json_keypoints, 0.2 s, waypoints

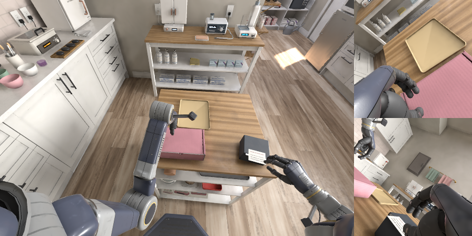R 373 -366 920, 63 40 -67, 56 36 75, 18, tips 15 30 124, 23 63 125, 6 63 125, -10 40 66, -22 39 60. L 508 51 947, -12 -4 -99, -99 1 12, 24, tips 15 -27 124, 23 -67 126, 6 -66 125, -10 -40 66, -21 -39 60. Base. Head 4 50. Camera 109 3 1511, 64 5 -77, 7 -100 0
{"right": {"points": [297.3, -413.5, 1000.3, 362.5, -372.8, 906.2, 383.9, -359.2, 934.7], "thumb": [15.0, 30.0, 124.4], "index": [23.4, 63.2, 125.0], "middle": [6.0, 63.1, 125.2], "ring": [-9.7, 40.4, 66.3], "little": [-21.5, 38.9, 59.9]}, "left": {"points": [521.9, 55.7, 1065.9, 485.4, 51.6, 949.5, 529.6, 51.3, 944.2], "thumb": [15.1, -27.0, 124.3], "index": [23.5, -66.6, 125.6], "middle": [6.4, -66.4, 125.3], "ring": [-10.0, -40.1, 66.2], "little": [-21.3, -38.9, 59.7]}, "base": [0.0, 0.0, 0.000], "head": [0.070, 0.871]}

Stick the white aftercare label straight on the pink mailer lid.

{"right": {"points": [291.8, -416.1, 977.6, 362.4, -372.6, 888.6, 383.2, -359.8, 920.2], "thumb": [15.1, 29.5, 124.4], "index": [23.6, 63.6, 125.2], "middle": [6.0, 63.2, 125.3], "ring": [-9.7, 39.7, 66.3], "little": [-21.3, 38.8, 60.1]}, "left": {"points": [521.9, 55.5, 1065.9, 485.5, 51.4, 949.6, 529.5, 51.1, 944.2], "thumb": [14.4, -26.7, 124.3], "index": [23.4, -65.7, 124.9], "middle": [6.4, -65.8, 124.6], "ring": [-10.1, -39.9, 66.4], "little": [-20.7, -39.0, 59.7]}, "head": [0.068, 0.872]}
